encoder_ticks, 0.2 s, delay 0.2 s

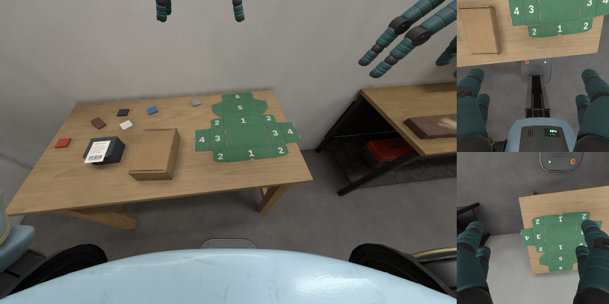R joints 164 53 -130 96 -48 111 125, 377 -301 1370, 0 0 -100, 0 100 0, 112, tips 19 -66 131, 19 66 131, -19 66 131, -19 -66 131. L joints 144 -4 -130 39 -26 111 -55, 481 44 1412, 0 0 -100, 0 -100 0, 112, tips 19 66 131, 19 -66 131, -19 -66 131, -19 66 131. Torso joints 805. Base. Head 0 56. Camera 124 -3 1493, 56 0 -83, 0 -100 0
3918,2651,574,3135,1497,3314,3474,112,19,-66,131,19,66,131,-19,66,131,-19,-66,131,3682,1998,566,2487,1749,3311,1422,112,19,66,131,19,-66,131,-19,-66,131,-19,66,131,805,0,0,2048,2047,2686

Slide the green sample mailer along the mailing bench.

3918,2648,575,3136,1499,3313,3477,112,19,-66,131,19,66,131,-19,66,131,-19,-66,131,3684,2003,566,2494,1749,3309,1422,112,19,66,131,19,-66,131,-19,-66,131,-19,66,131,805,40,-95,2086,2046,2684
